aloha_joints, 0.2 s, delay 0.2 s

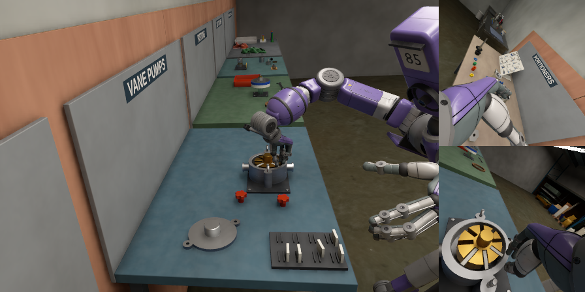R joints 144 30 -127 81 -71 108 -9, 513 -266 103, -1 -2 -100, -66 -76 2, 14, tips 15 32 124, 24 61 125, 7 61 126, -10 41 59. L joints 115 109 -38 140 -111 80 -26, 400 406 397, 95 -20 -22, -13 -95 29, 96, tips 15 12 123, 21 -106 124, 4 -106 125, -13 -107 122. Torso joints 370. Base. Camera 572 873 698, 13 -90 -42, -99 -12 -6
[1.999, 1.909, -0.657, 2.451, -1.942, 1.397, -0.458, 1.00, 0.015, 0.012, 0.123, 0.021, -0.106, 0.124, 0.004, -0.106, 0.125, -0.013, -0.107, 0.122, 2.520, 0.522, -2.221, 1.407, -1.239, 1.890, -0.164, 0.15, 0.015, 0.032, 0.124, 0.024, 0.061, 0.125, 0.007, 0.061, 0.126, -0.010, 0.041, 0.059, 0.370, 0.000, 0.000, 0.000]

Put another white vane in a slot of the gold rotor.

[1.998, 1.910, -0.660, 2.452, -1.943, 1.395, -0.457, 1.00, 0.015, 0.012, 0.123, 0.021, -0.106, 0.124, 0.004, -0.106, 0.125, -0.013, -0.107, 0.122, 2.568, 0.486, -2.198, 1.640, -1.307, 1.827, -0.221, 0.15, 0.015, 0.032, 0.124, 0.024, 0.062, 0.126, 0.006, 0.062, 0.125, -0.010, 0.040, 0.065, 0.371, 0.000, 0.000, 0.000]
